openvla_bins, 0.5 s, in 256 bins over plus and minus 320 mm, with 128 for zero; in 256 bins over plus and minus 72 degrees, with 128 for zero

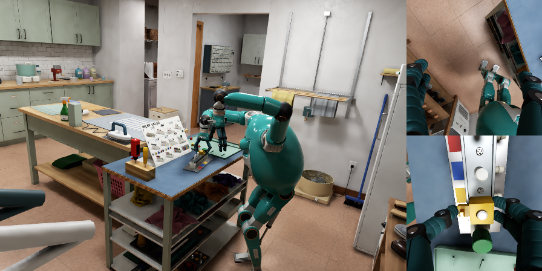R -6 117 1956, -8 95 29, -93 -18 33, 47, tips 0 -31 145, 12 32 146, -12 32 147. L 65 39 1385, -7 95 30, -39 -30 87, 126, tips 0 75 145, 12 -74 147, -12 -74 147. Base. Camera 1597, 7 -95 -29

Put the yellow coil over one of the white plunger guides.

128 128 128 128 128 128 127 128 125 128 128 132 128 128 132 128 128 128 128 128 128 128 255 128 128 128 128 128 128 128 128 128 128 128 128
